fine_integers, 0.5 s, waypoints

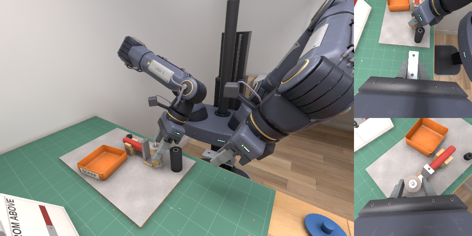R 500 -65 68, 42 -38 -83, -67 -74 0, 48. L 514 144 138, -4 -57 -82, -100 7 0, 25. Base. Camera 814 218 396, -76 -47 -45, -51 86 -4
50019,-6484,6767,26232,-10180,8096,4830,51443,14368,13800,17959,-19342,5646,2481,0,0,0

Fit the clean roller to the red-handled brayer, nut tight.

49989,-6477,6766,26237,-10171,8086,2711,51438,14371,13809,17966,-19350,5636,0,18,7,3
